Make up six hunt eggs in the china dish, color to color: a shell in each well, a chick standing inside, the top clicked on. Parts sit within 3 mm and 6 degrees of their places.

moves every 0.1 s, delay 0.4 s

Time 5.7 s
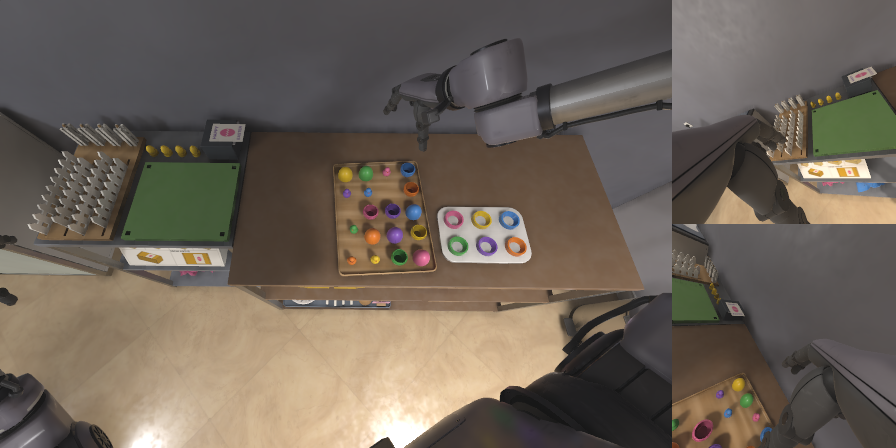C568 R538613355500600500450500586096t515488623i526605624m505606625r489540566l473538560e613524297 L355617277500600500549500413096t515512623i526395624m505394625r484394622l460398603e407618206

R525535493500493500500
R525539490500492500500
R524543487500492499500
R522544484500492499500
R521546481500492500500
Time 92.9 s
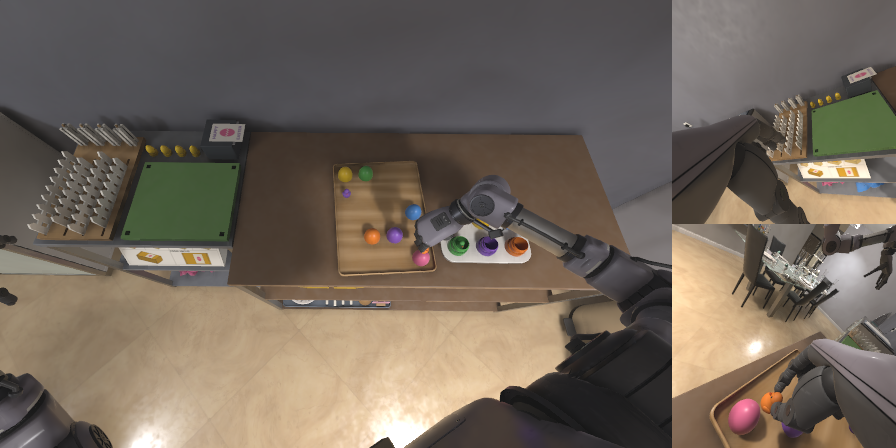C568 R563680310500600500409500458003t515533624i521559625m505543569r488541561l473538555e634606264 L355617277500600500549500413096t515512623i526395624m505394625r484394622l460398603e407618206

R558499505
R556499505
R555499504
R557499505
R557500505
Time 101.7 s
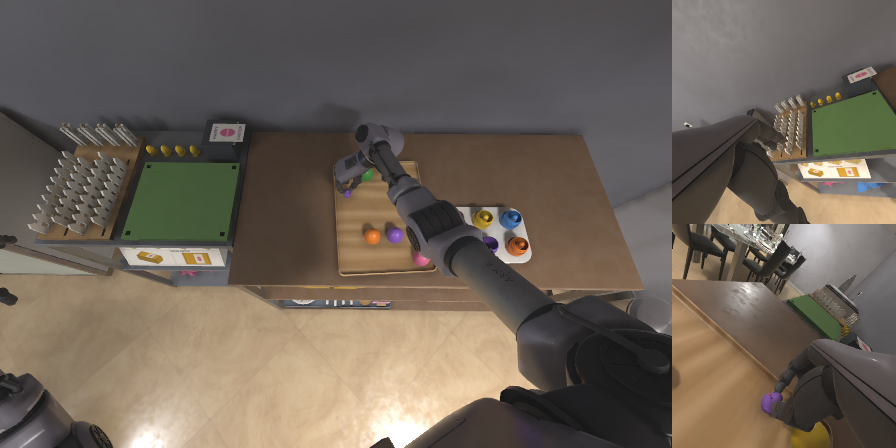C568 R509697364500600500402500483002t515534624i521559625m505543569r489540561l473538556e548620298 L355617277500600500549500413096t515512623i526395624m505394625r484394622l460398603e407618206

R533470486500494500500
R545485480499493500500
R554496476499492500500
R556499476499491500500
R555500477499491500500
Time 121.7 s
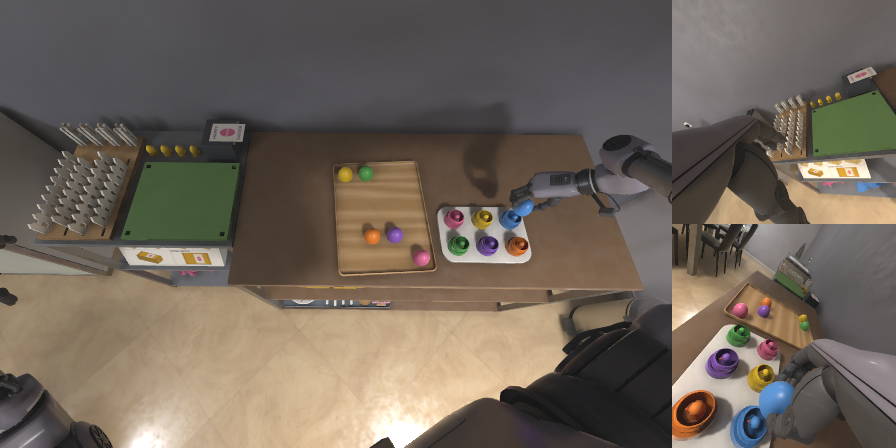C568 R639677340499600500404499527039t515519624i523573625m505573625r488543556l472540550e638582276 L355617277500600500549500413096t515512623i526395624m505394625r484394622l460398603e407618206

R500520500t501517497i500492499m500492498
R499530500t501519496i499491498m500491497
R500531501t501519496i499490498m500490497
R500526500
R500519500t502519496
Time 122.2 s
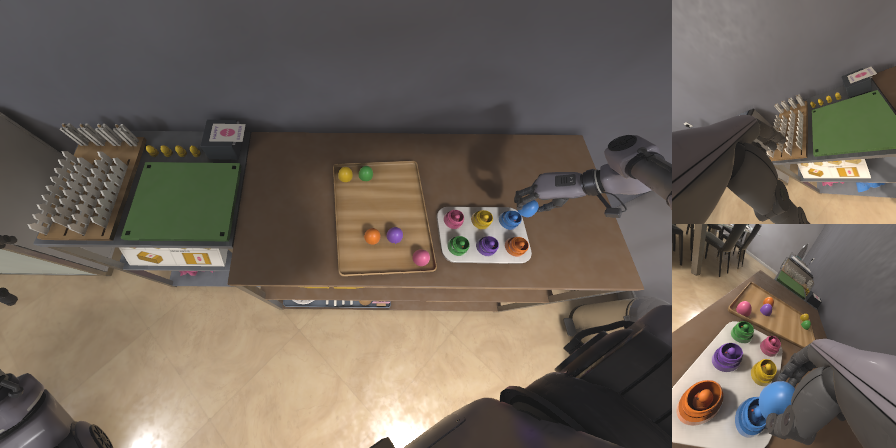C568 R642678339501600500403500526039t515519624i523573625m505573625r488543556l472540550e638585276 L355617277500600500549500413096t515512623i526395624m505394625r484394622l460398603e407618206

R501513500t502520496
R500512501
R500512500
R499514498
R498513497
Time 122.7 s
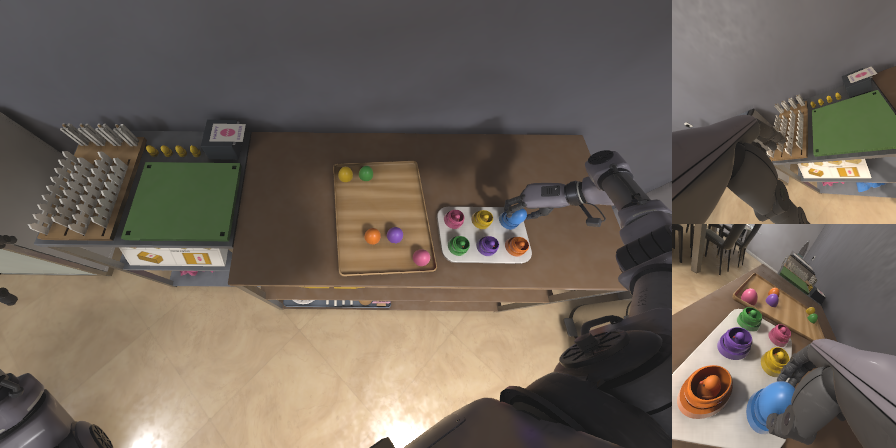C568 R641691339500600500404500526039t514519624i523573625m505573625r488543556l472540550e629602279 L355617277500600500549500413096t515512623i526395624m505394625r484394622l460398603e407618206

hold
R498507496
R498500496
R498494496
R499490498
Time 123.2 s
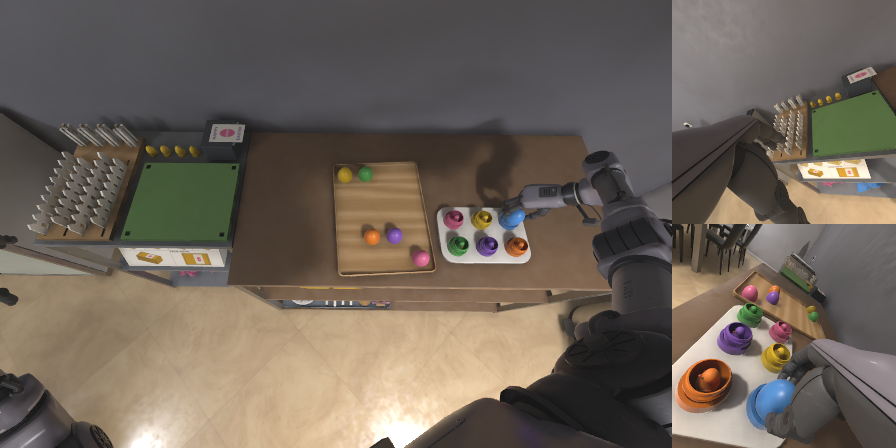C568 R642693340499600500403499526040t516520624i523574625m505574625r488543556l472540550e624604283 L355617277500600500549500413096t515512623i526395624m505394625r484394622l460398603e407618206

R499490500
hold
Rt503521495
R500500500
hold
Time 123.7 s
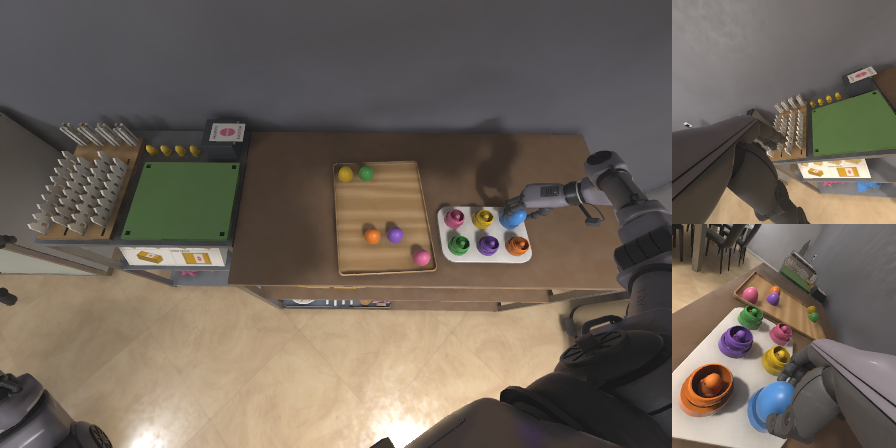C568 R641691339500600500404500526040t515519624i523573625m505574625r488543556l472540550e630601278 L355616277500600500549500413096t515512623i526395624m505394625r484394622l460398603e407618206

hold
R500505501
R499509501t502516497i499492499m500492498
R498509501t501505500i500497500m500497500
R499505500t500499500i500501500m500501500
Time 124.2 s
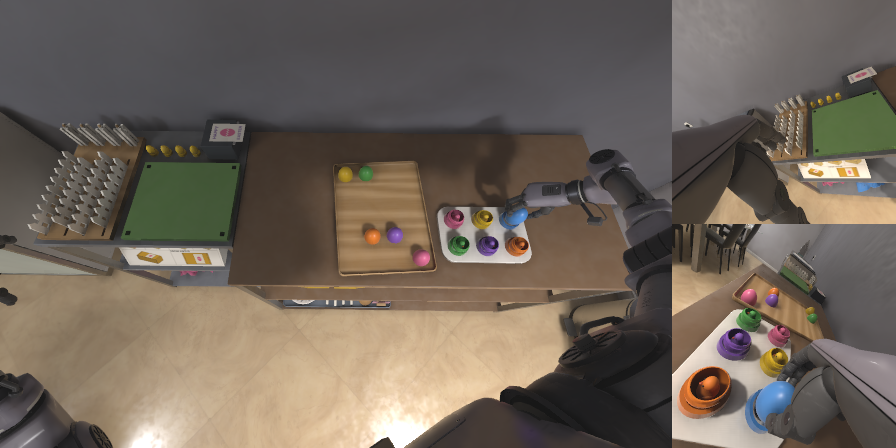C568 R641689339500600500404500526039t516519624i523573625m505574625r488543556l472540550e631599277 L355617277500600500549500413096t515512623i526395624m505394625r484394622l460398603e407618206

hold
Ri500501500m500501500
R500501500t500499500i500501500m500501500
Rt500497500i500503500m500503500
Rt499493500i501507500m500507500r500499503l500499502
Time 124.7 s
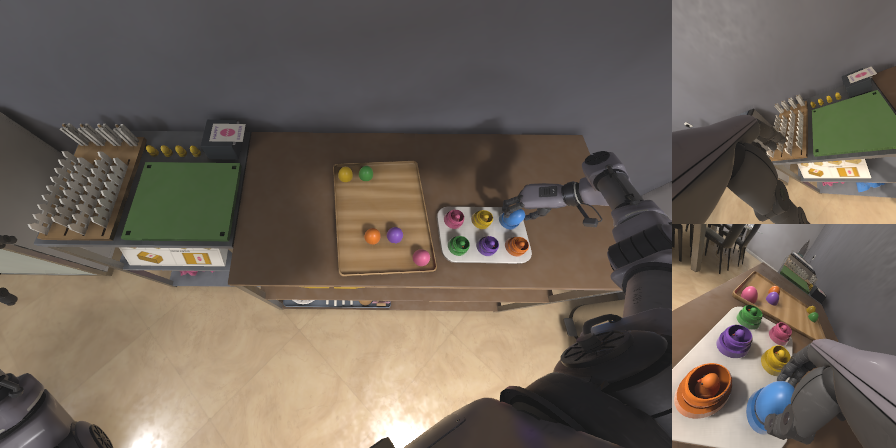C568 R641692340500600500404500526042t516518625i523574626m505574626r488543556l472540550e628602279 L355617277500600500549500413096t515512623i526395624m505394625r484394622l460398603e407618206

Rt499492500i501508500m500508500r500497506l501498505
Rt499495500m500505500r500497507l501498506
Rt500499500i500502500r500499506l500498505
Rr500500504l500499504
Rr500500503
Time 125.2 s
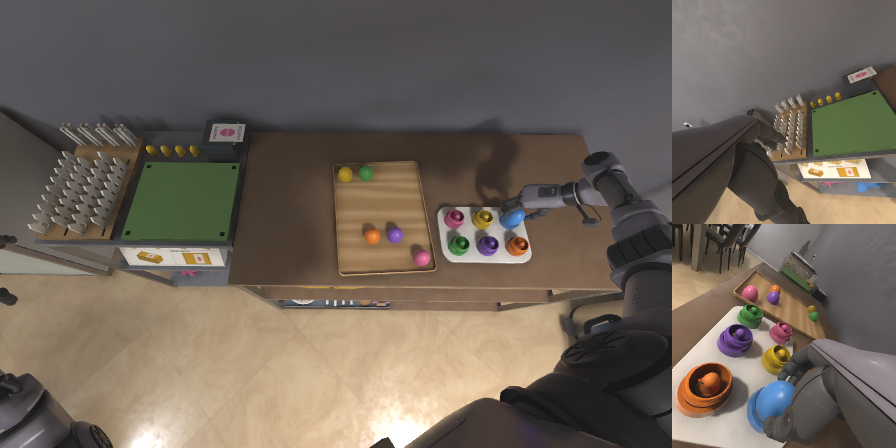C568 R641693340500600500404500526050t516514625i523578626m505579625r488543556l472540551e628603279 L355617277500600500549500413096t515512623i526395624m505394625r484394622l460398603e407618206

hold
hold
R501489500
R500478500l500500501
R491470496500496500500
